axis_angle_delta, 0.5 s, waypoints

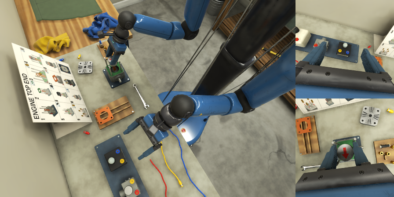R 456 -299 167, 49 0 -87, -1 -100 0, 44. L 544 151 250, 81 5 -59, 7 -100 0, 94. Base. Camera 560 235 853, -22 -33 -92, -87 48 3

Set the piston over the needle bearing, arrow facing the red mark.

right position: 0.1 -0.1 -0.6; rotation: -0.05 1.00 0.03 0.5; gripper: 4.0
left position: 0.0 0.0 0.0
base: 0.0 0.0 0.0
